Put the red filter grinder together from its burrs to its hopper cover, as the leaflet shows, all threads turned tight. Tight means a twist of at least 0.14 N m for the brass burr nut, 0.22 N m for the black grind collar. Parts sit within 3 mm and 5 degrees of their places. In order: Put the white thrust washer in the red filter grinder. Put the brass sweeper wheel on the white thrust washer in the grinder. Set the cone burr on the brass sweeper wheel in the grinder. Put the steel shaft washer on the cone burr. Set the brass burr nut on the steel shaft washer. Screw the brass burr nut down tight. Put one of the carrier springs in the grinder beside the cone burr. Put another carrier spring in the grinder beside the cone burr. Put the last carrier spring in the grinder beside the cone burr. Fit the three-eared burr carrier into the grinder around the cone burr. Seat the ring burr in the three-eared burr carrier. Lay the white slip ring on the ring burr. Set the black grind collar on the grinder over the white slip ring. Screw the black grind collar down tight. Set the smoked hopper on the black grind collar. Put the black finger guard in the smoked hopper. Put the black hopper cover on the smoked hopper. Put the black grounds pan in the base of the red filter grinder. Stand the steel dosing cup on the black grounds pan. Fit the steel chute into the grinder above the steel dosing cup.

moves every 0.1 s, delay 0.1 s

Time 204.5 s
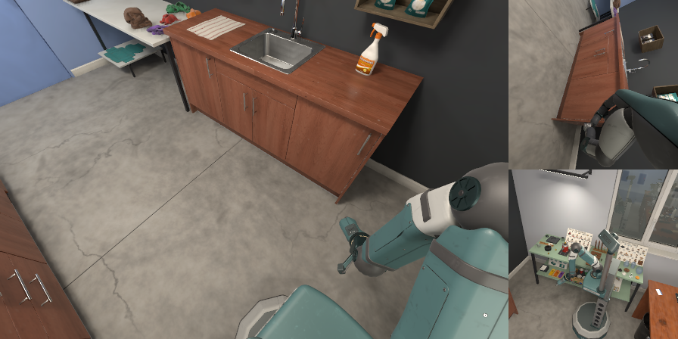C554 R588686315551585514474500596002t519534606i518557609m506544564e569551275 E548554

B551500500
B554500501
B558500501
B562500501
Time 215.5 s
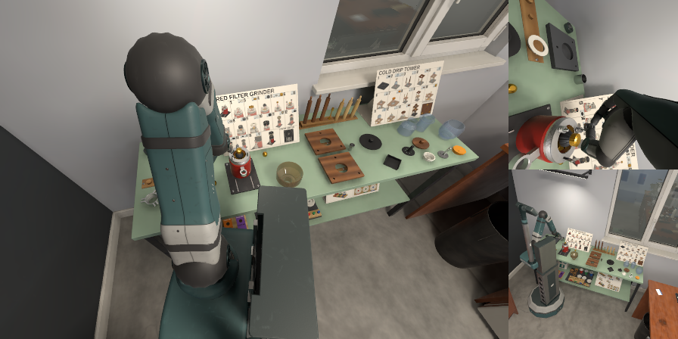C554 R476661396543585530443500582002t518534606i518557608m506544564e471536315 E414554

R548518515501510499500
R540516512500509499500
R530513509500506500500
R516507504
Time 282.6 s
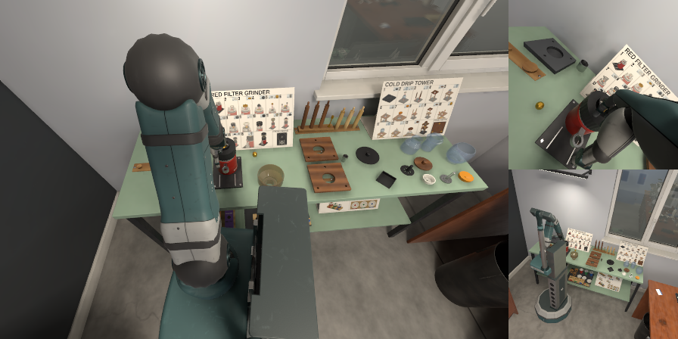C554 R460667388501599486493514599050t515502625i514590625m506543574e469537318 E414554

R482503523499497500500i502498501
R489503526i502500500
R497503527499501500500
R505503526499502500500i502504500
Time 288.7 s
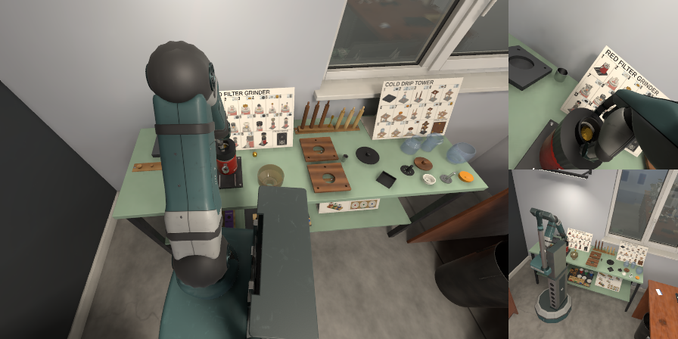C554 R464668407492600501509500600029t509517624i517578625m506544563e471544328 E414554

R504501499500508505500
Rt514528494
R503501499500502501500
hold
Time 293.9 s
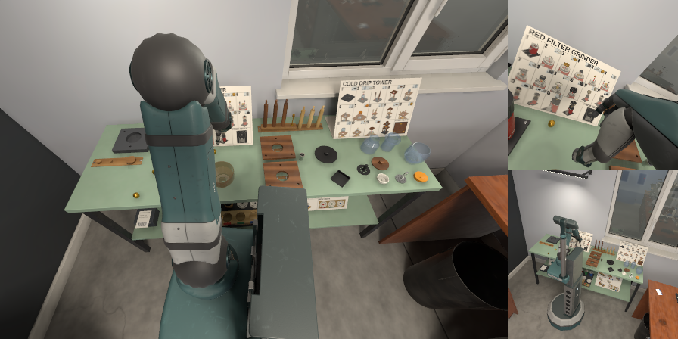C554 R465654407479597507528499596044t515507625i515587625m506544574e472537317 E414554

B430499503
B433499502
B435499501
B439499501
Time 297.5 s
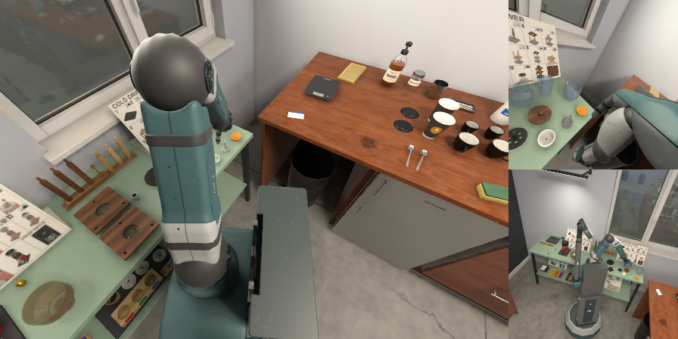C554 R466653407479597507529500596044t515507625i515587625m506544574e472537317 E414554

B499499428
B499499433
B499499438
R500500500 B499499443
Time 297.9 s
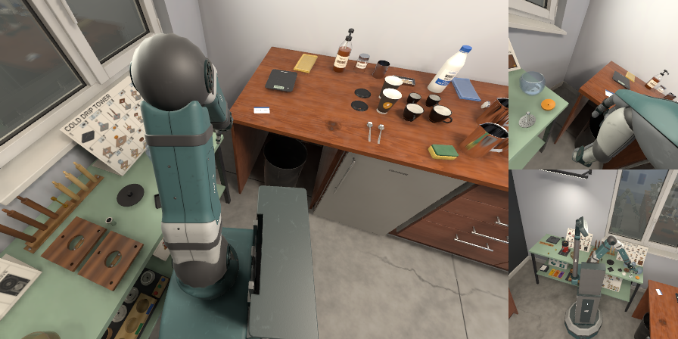C554 R466653407478597507529500596044t515507625i515587625m506544574e472537317 E414554

B499499449
B500499455
B500499462
B499499469
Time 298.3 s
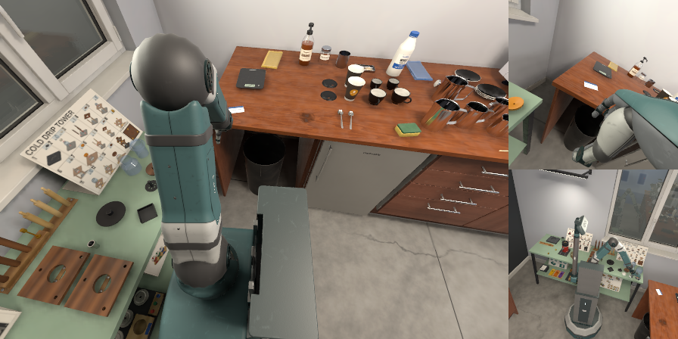C554 R465653407478597507529500596044t515507625i515587625m506544574e472537317 E414554

R500500500 B499499476
B499499481
R498500500 B500499489
hold
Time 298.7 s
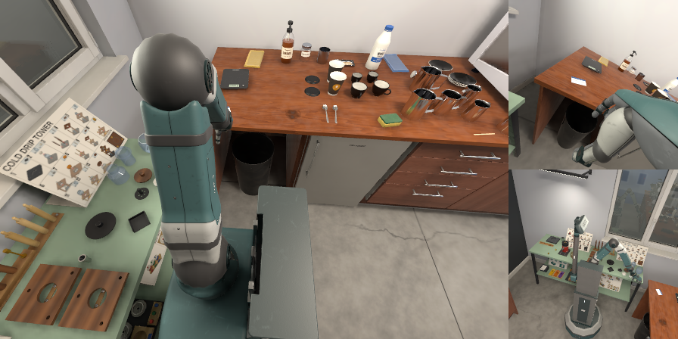C554 R465653407478597507529500596044t515507625i515587625m506544574e472537317 E414554

R500500499
hold
hold
hold
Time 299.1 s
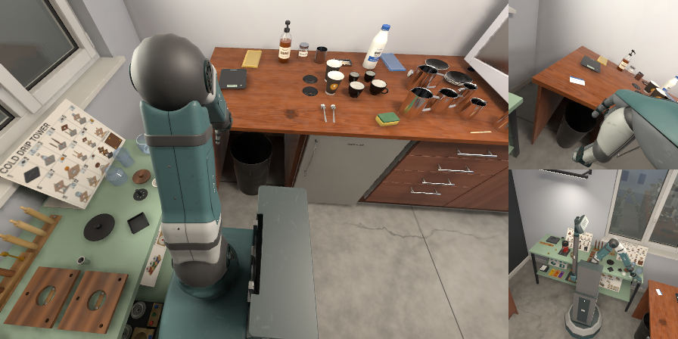C554 R465653407478597507529500596044t515507625i515587625m506544574e472537317 E414554

B500500500
E508500
E525500
E549500
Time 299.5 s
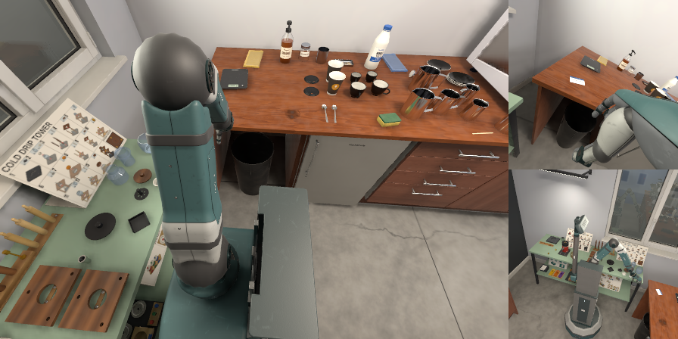C554 R468653407478597507530500595044t515507625i515587625m506544574e473537317 E415554

E577500
E603500
E627500
E646500
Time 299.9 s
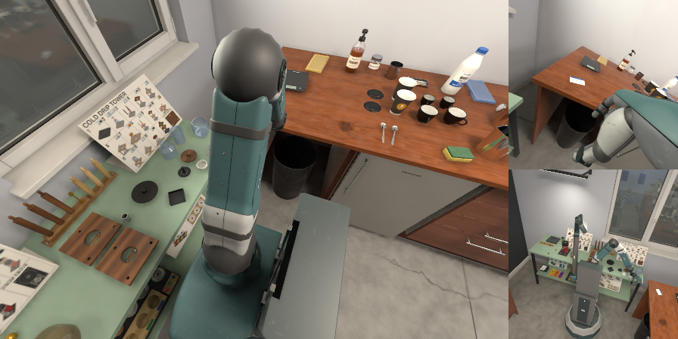C554 R528653408482597514560500580044t515507625i515587625m506544574e503537321 E435554

E661500
E670500
E674500
E672500
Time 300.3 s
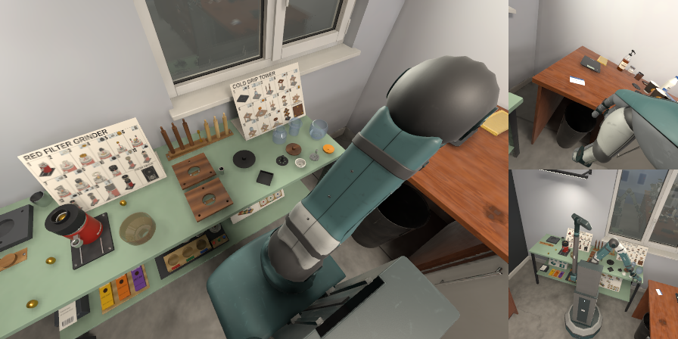C554 R634653348495597522597500523044t515507625i515587625m506544574e559537297 E474554

E664500
E650500
E632500
E609500
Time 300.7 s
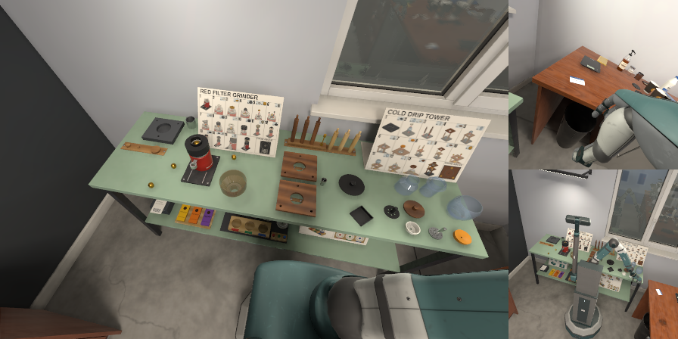C554 R677653233511597520589500454044t515507625i515587625m506544574e587537243 E515554

E583500
E554500
hold
hold
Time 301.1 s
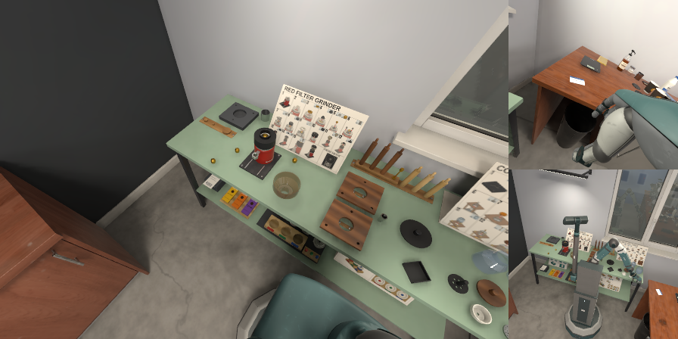C554 R666653171517597515567500426044t515507625i515587625m506544574e585537212 E535554

hold
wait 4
Rt500499500i500503500m500500501
Rt500489499i501514497m499504512
Rt500474495i503527492m498527535
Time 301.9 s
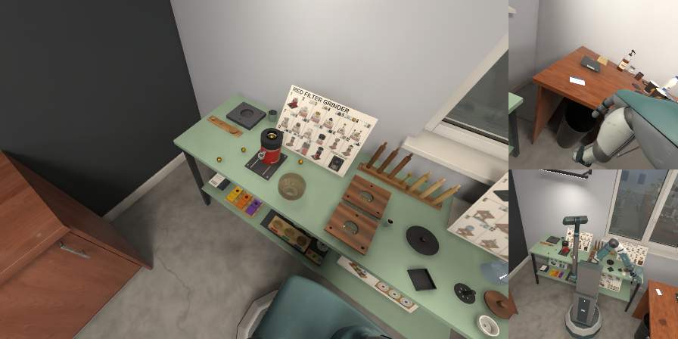C554 R664653167517597515566500425044t515506625i515587625m506544574e584537210 E537554

Rt500464486i505536484m497565538
Rt500468483i505526487m499579521
Rt499481487i503517489m500559502
Rt500492492i501508494
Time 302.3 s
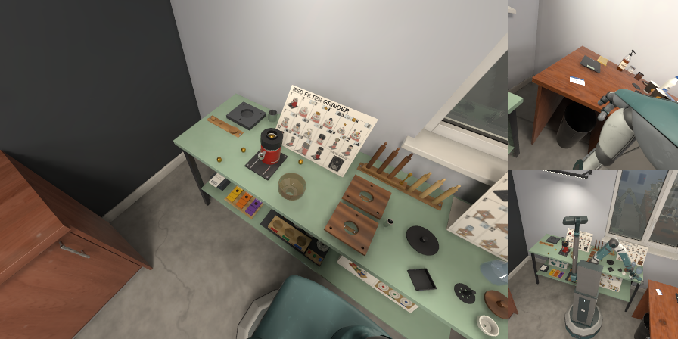C554 R664653167517597515566500425096t516472614i520622613m504599617e584537210 E537554

Rm500511495
Rm500506497
R500493501
R500480502
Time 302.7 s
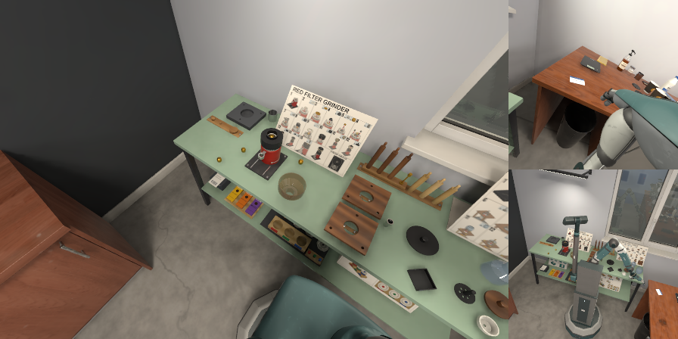C554 R664653167517597515566500425096t516464607i521630607m504629609e584537210 E537554

R501467509500498500500
R502459519499495501500
R503461531499492501500
R505469543499489501500
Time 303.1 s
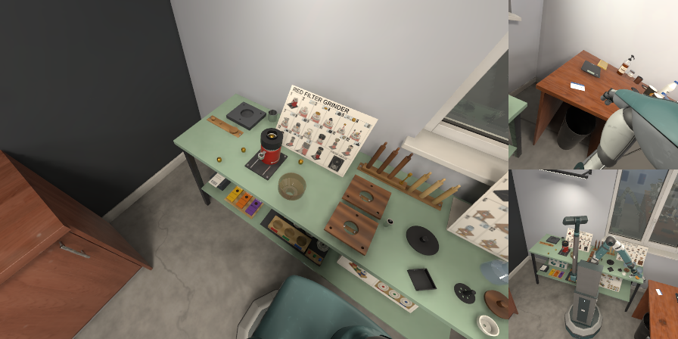C554 R664643170517597515567500426096t516464606i521630607m504630608e576533216 E537554

R506480551499487501500t500502503i500500501
R506490555499486501500t500504503i500497502m500498501
R506497557499485501500t500503503i500495504m500495504
R505503558499485501500t500503502i500497502m500498501
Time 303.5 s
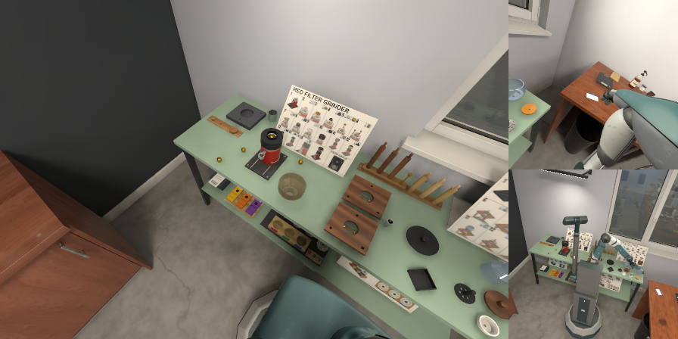C554 R666631191513598515580499440096t516466608i521629607m504630608e568529224 E537554

R502505559499485501500t500509506i500493504m500496502
R497505559499485501500t500501501i501500500m500500501
R492504559499485501500t500505503i500496503m500497502
R487505558499485501500t500496498i500502500m500500501
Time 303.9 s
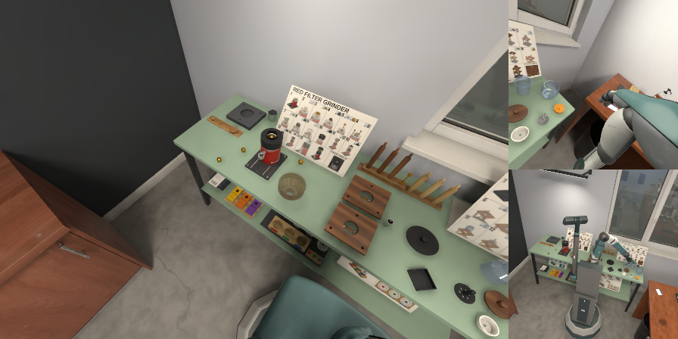C554 R666632214508599515592499460096t516472613i521623611m504626611e565529228 E537554

R484505557499484500500t500502501i500499501m500498500
R481504556499484500500t500496498i500502499m500501500
R477504555500485501500
R474504554500484501500m500501501
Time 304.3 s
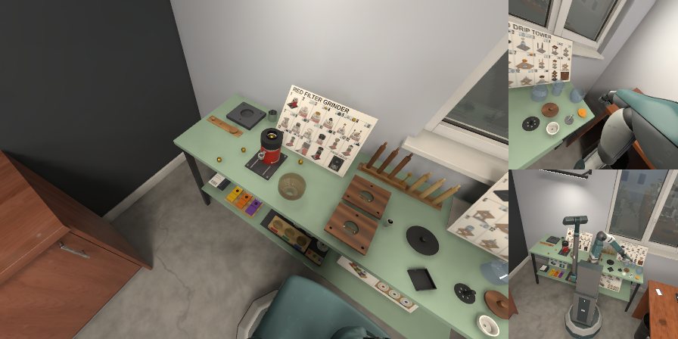C554 R659634237504599514598498482096t516471613i521624612m504625612e559528231 E537554

R472504554499484500500
R471504552500483500500
R469504551500483500500
R467504551500483500500
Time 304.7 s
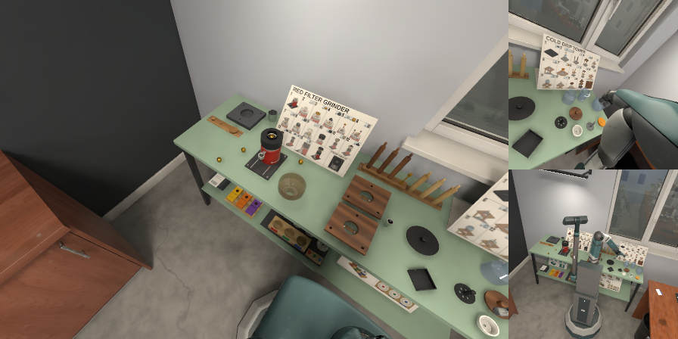C554 R648636258501599512600498506096t516468611i521625611m504626613e553527231 E537554

R466504550500482501500
R465504549500482501500
R464503548500482500500
R463503548500482500500
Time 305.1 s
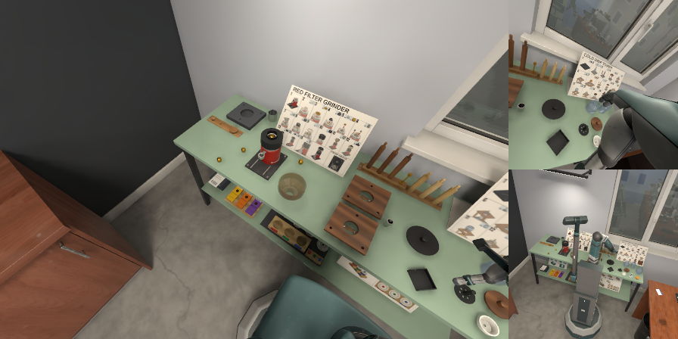C554 R634637277498599510595499531096t516468611i521625611m504626613e549527230 E537554

R462504547500481500500
R461504546500481500500
R460503546500482500500
R460503546500482501500
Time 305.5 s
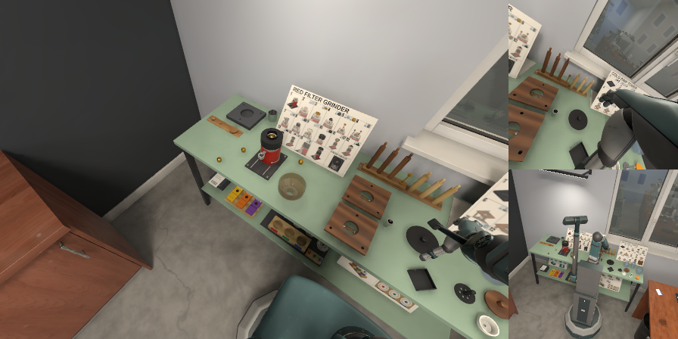C554 R619638295496600508583498556096t516468611i521625611m504626613e549527229 E537554

R459504546500482500500
R459504545500482500500
R458504544500482500500
R457504544500482500500
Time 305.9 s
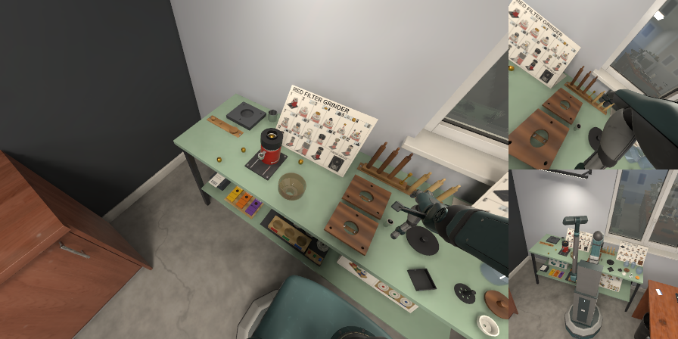C554 R603639313495600506565499576096t516468611i521625611m504626613e553528233 E537554

R456504543500483500500
R456504542500484500500
R455504541500484499500
R454505540500484499500
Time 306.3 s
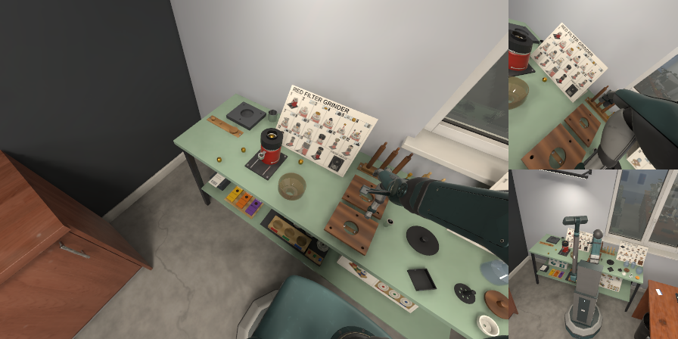C554 R586641331495600503544500590096t516468611i521625611m504626613e556528242 E537554

R453505538500485499500
R452505536500486499500
R451507534500486499500
R451511533500486499500
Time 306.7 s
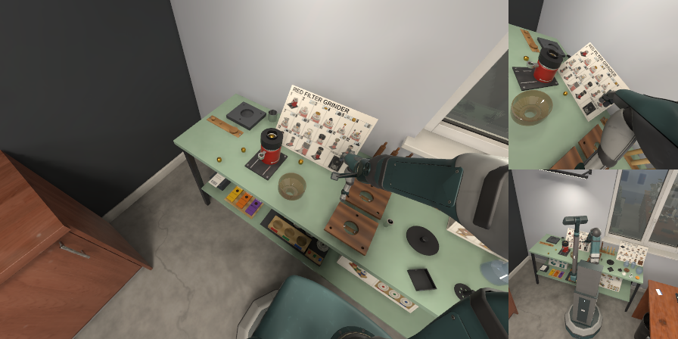C554 R568643347497600501522500598096t516468611i521625611m504626613e555531253 E537554

R453517530501487499500
R456526527501488499500
R462536523501490499500
R470544518500493500500
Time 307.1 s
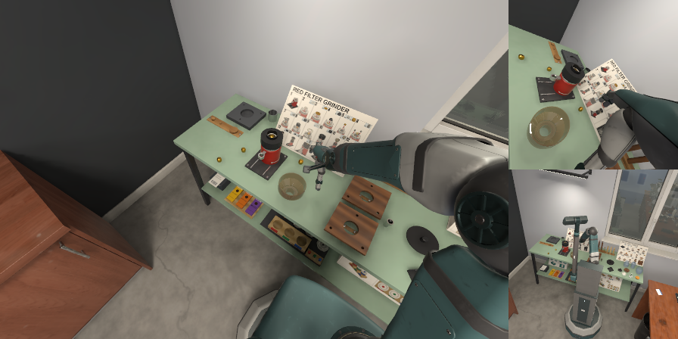C554 R552648358499600500505500600096t516468611i521625611m504626613e552536267 E537554

R478549513500495500500
R485552508501496500500
R490548505
R495538502
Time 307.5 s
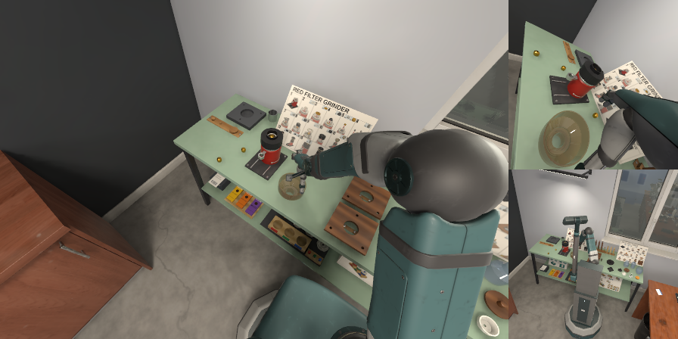C554 R540670365500600499494501600096t516468611i521625611m504626613e548547284 E537554

R498525500
hold
R500503499
hold
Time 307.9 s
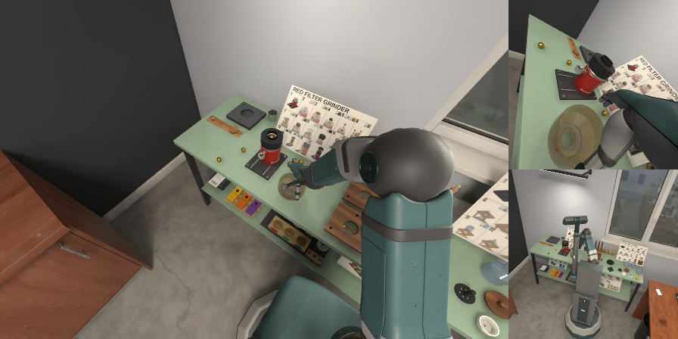C554 R539681366500600500494500600096t516468611i521625611m504626613e547553292 E537554

hold
R499508503t500502501m500498500
R499517505t500504503i500498502m500497501
R499521504t500503502i501500500m500499500
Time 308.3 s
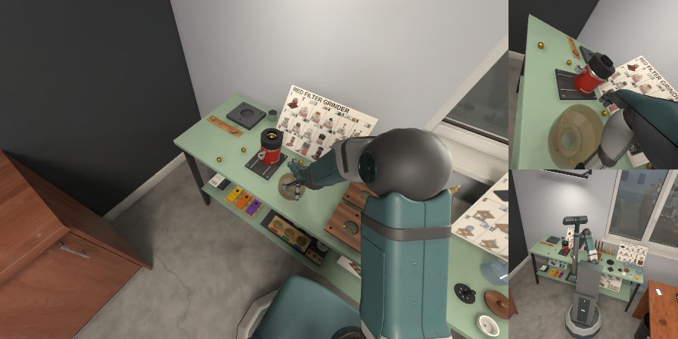C554 R538682367500600500494500600096t516468611i521625611m504625613e547554293 E537554

R500518501i500498501m500499501
R500510499t500504502i500496501m500498501
Rt500506503i499495502m500497501
Ri500496502
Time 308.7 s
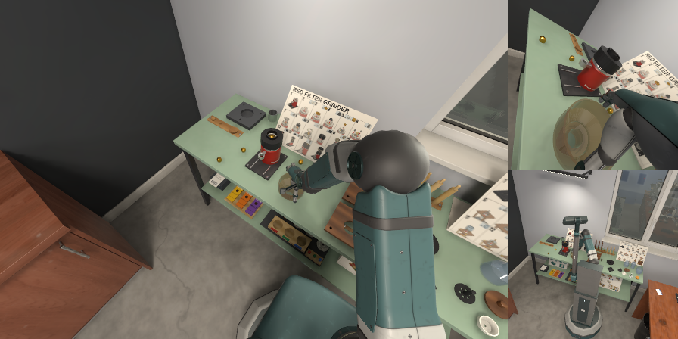C554 R538690367500600500494500600096t516472613i521623612m504623614e547560297 E537554

R500500500t500498499i500500501m500497503
Rt500494497i500501501
Rt500493496i500500501m500498503
Ri500498502m500496503
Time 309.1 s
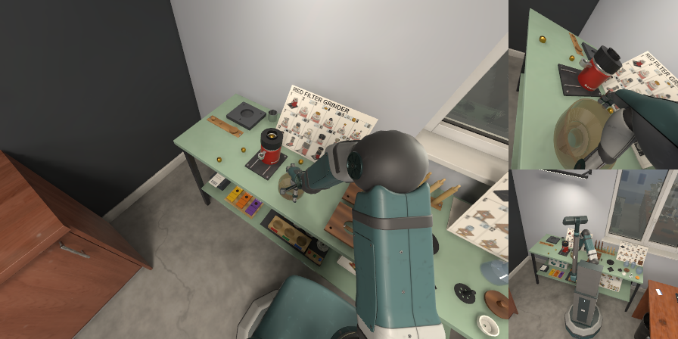C554 R538690367500600500494500600096t515473614i521621614m504620616e547560297 E537554

Ri500496503m500496503
Rm500495503
Ri500496503m500496503
Ri500496503m500496503
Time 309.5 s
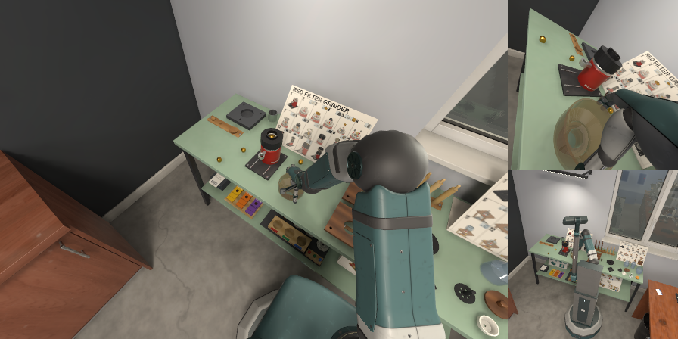C554 R538690367500600500494500600096t515469611i521617617m504615620e547560297 E537554

Ri500496503m500496503
Ri500495503m500495503
Rm500494503
Ri500499500m500494502
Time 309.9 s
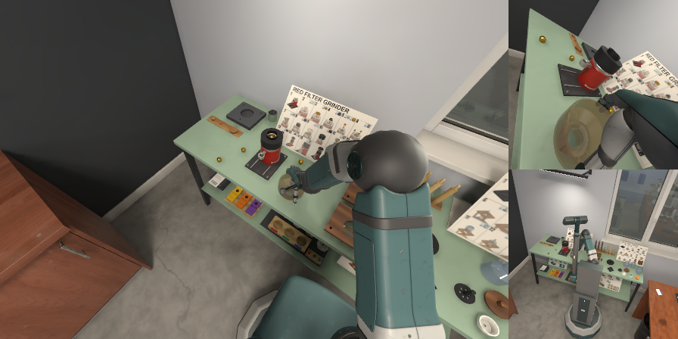C554 R538690367500600500494500600096t515469611i521614620m504610623e547560297 E537554

Ri500501499m500494501
Ri500499500m500499500
Rt500503502i500496502m500499500
Rt500506504i500494503m500499500
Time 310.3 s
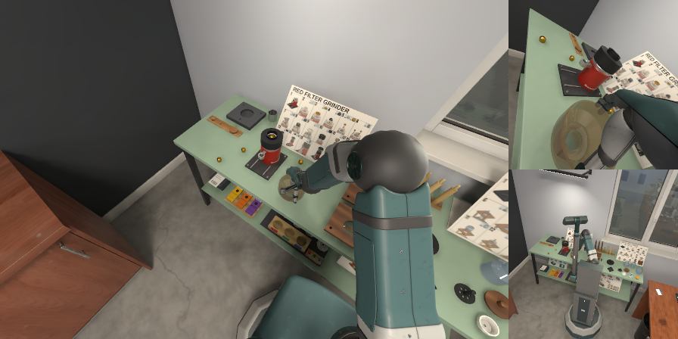C554 R538690367500600500494500600096t515469611i521612620m504605625e547560297 E537554

Rt500508505i500494503m500497501
Rt500507504i500494502m500496501
Rt500507503i500493503m500494501
Rt500506502i500492503m500493500
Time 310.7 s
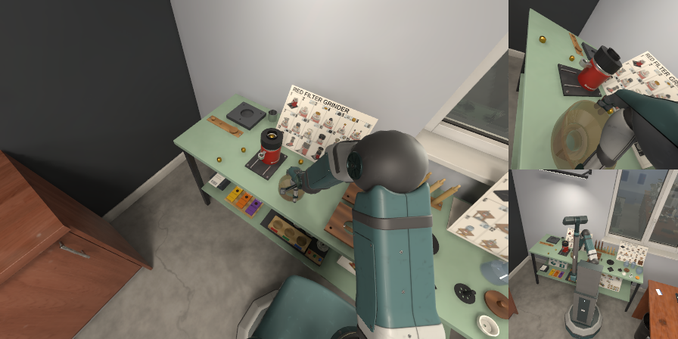C554 R538690367500600500494500600096t516475616i521608623m504604626e547560297 E537554

Rt499504501i500492503
Ri499490503
Ri499491503
R501498500
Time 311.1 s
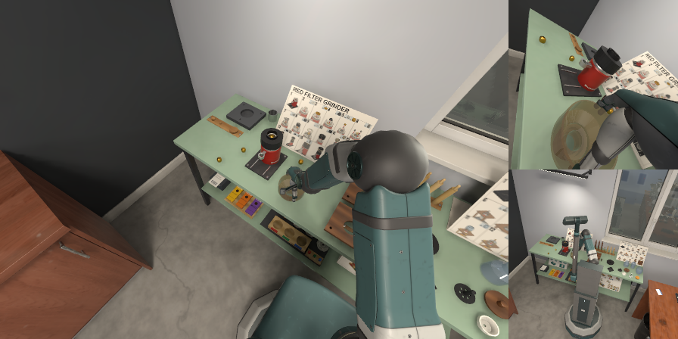C554 R538690367500600500494500600096t517479618i522608623m504604625e547560297 E537554

R501487500t497501500m500493501
R500474501
R499463502
R498456504500499500500
